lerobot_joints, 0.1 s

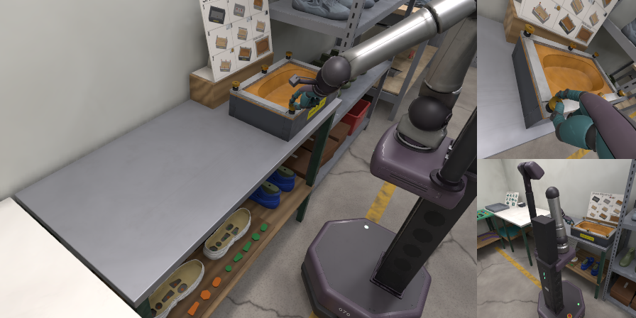R joints -76 12 -32 115 -36 59 109, 393 188 951, 0 0 -100, 71 -70 0, 0, tips 33 78 95, 35 117 118, 5 40 64, -10 38 58, -22 38 54. Torso joints 601. Base. Camera 57 1066 1509, 42 -64 -64, -81 -59 7
{"j1.pos": -75.6, "j2.pos": 12.2, "j3.pos": -32.0, "j4.pos": 114.7, "j5.pos": -36.5, "j6.pos": 59.4, "j7.pos": 109.0, "grip.pos": 0, "thumb_x.pos": 33.0, "thumb_y.pos": 78.1, "thumb_z.pos": 94.8, "index_x.pos": 34.8, "index_y.pos": 117.2, "index_z.pos": 117.9, "middle_x.pos": 5.4, "middle_y.pos": 40.1, "middle_z.pos": 64.2, "ring_x.pos": -9.6, "ring_y.pos": 37.8, "ring_z.pos": 58.4, "little_x.pos": -22.2, "little_y.pos": 37.8, "little_z.pos": 54.4, "t1.pos": 600.9, "forward.pos": 0.0, "left.pos": 0.0, "turn_left.pos": 0.0}

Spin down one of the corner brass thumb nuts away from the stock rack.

{"j1.pos": -77.8, "j2.pos": 10.8, "j3.pos": -31.0, "j4.pos": 116.3, "j5.pos": -36.7, "j6.pos": 61.4, "j7.pos": 112.2, "grip.pos": 0, "thumb_x.pos": 33.1, "thumb_y.pos": 78.2, "thumb_z.pos": 94.8, "index_x.pos": 28.7, "index_y.pos": 114.1, "index_z.pos": 119.5, "middle_x.pos": 5.4, "middle_y.pos": 39.7, "middle_z.pos": 64.4, "ring_x.pos": -9.7, "ring_y.pos": 37.8, "ring_z.pos": 59.1, "little_x.pos": -22.0, "little_y.pos": 37.8, "little_z.pos": 54.3, "t1.pos": 600.9, "forward.pos": 0.0, "left.pos": -0.1, "turn_left.pos": 0.0}
